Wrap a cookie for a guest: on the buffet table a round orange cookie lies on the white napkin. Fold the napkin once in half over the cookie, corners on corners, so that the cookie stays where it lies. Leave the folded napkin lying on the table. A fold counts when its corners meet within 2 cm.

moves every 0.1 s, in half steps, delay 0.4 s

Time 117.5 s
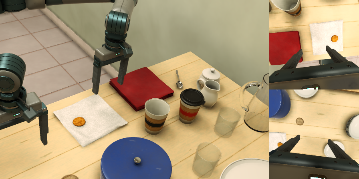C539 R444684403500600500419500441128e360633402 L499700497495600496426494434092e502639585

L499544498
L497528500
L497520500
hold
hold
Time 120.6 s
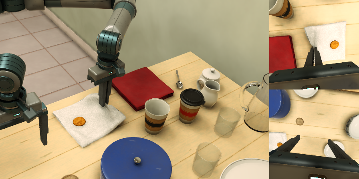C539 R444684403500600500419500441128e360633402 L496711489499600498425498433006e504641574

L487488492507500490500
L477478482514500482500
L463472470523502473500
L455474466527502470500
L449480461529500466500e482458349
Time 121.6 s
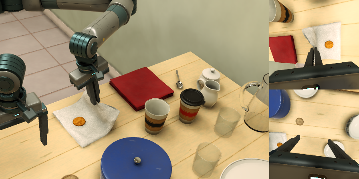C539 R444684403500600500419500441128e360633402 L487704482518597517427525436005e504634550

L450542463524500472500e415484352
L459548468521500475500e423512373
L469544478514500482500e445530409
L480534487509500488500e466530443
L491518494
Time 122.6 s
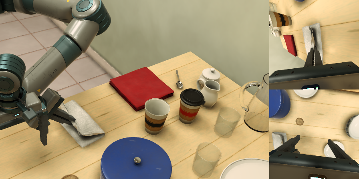C539 R444684403500600500419500441128e360633402 L469715467551573545445568451005e480624495

L497498500
L494500499500500500509
hold
L496502498
hold
L496498498
L488494494498500501500
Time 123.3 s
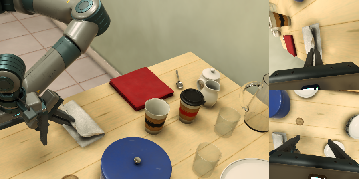C539 R444684403500600500419500441128e360633402 L469715467551573545445568451014e480624495

L480490487495500506500
L465486473488500514500
L456480461479500523500
L465468456474500529500
L488456457471500534500
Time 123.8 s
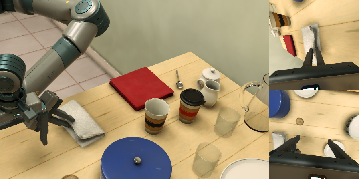C539 R444684403500600500419500441128e360633402 L468716466550574545445567451014e479625494

L526452458469500535500
L559458459469500535500
L587474463469500535500e562512604
L601492468469500535500e559528603
L594514475468500534500e554540600
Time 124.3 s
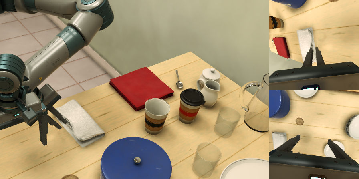C539 R444684403500600500419500441128e360633402 L462711458538586534435550443014e483621500

L574530482471500531500
L546546491476500525500
L524554495485500516500
L508552497490500507500
L499542498
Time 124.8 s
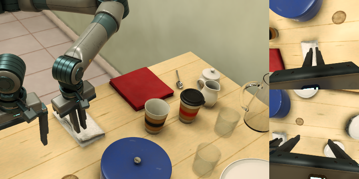C539 R444684403500600500419500441128e360633402 L479706450512599512426517435014e495624522

L497530500
L497520502
L497510502500500500500
hold
L498504501
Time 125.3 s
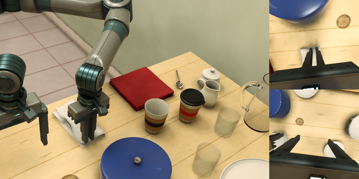C539 R444684403500600500419500441128e360633402 L485718449500600500425500434014e500633531

hold
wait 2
L497488502
L495470504
L489440506e497470502
L483416510500500500525e495456504
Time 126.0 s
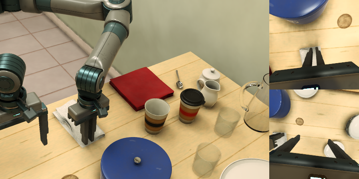C539 R444684403500600500419500441128e360633402 L486719449500600500425500434014e500635531

L473402517
L463402525500500500540
L449410533500500500539
L439420538500500500540
L427434546502500499534
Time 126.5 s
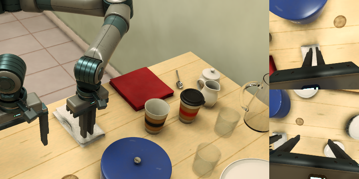C539 R444684403500600500419500441128e360633402 L484709450500600500425500434032e500630532

L423446550503500500533e495462516
L431460544e496472511
L443474534e496478508
L465486521e498494501
L483494510
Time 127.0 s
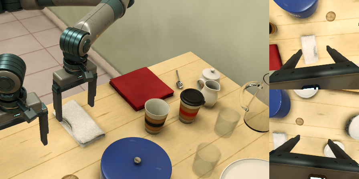C539 R444684403500600500419500441128e360633402 L472692457501600499425500434126e500621538

hold
hold
hold
L503506520500500500480
L509516543500500500460
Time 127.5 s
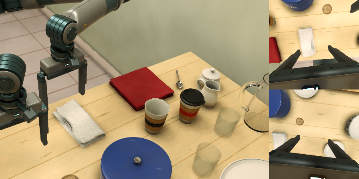C539 R444684403500600500419500441128e360633402 L464688463500600500425500434128e499616540

L521532572500500500460
L527546590500500500460
L530564597500500500460
L527576594500500500460e516550592
L523590578500500500460e511554572
L516594558500500500486e509550556
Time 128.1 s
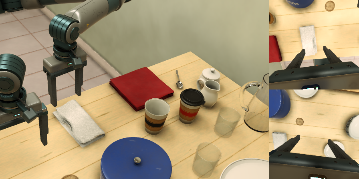C539 R444684403500600500419500441128e360633402 L465690469500600500425500434083e500619546

L507582537
L503562518
L498542507
L497530502
L496516498
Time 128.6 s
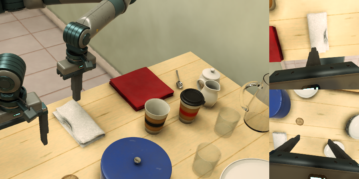C539 R444684403500600500419500441128e360633402 L471708487500600500425500434000e504629565

L494506495
L488500491
L485500486
L481500484
L482498483
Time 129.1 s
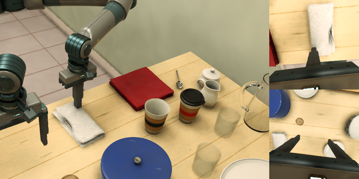C539 R444684403500600500419500441128e360633402 L471718489500600500425500434000e504634566

L486498488
hold
hold
hold
L497482500
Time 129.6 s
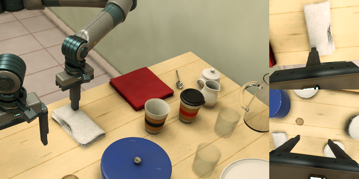C539 R444684403500600500419500441128e360633402 L469718486500600500425500434000e504634562

L497464500
L496436495e495466496
L498416491500500500540
L499402481
L499400471500500500540
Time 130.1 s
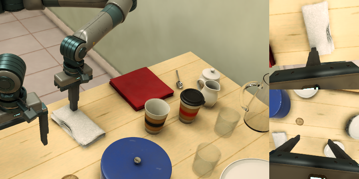C539 R444684403500600500419500441128e360633402 L468717486500600500425500434000e504634561

L497404455502500499540
L498414444502500499540
L497434442500500500540
L497456450500500500540
L497476470500500500516
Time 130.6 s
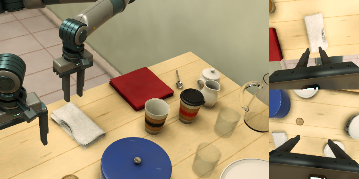C539 R444684403500600500419500441128e360633402 L468699482500600500425499434057e503626560

hold
L498496497
hold
hold
hold
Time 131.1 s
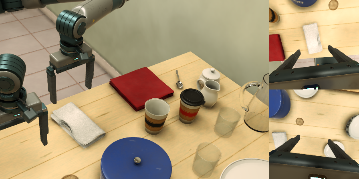C539 R444684403500600500419500441128e360633402 L468688472499600500425500434128e501619550

hold
hold
hold
hold
hold
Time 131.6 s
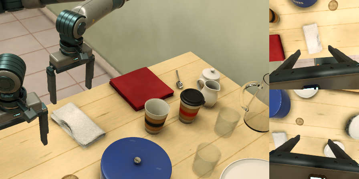C539 R444684403500600500419500441128e360633402 L468688471500600500425500434128e501619550

hold
hold
hold
hold
hold
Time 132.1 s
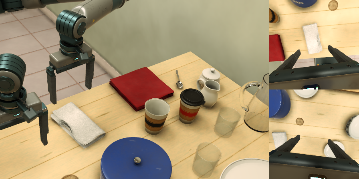C539 R444684403500600500419500441128e360633402 L468688471500600500425500434128e501619550

done
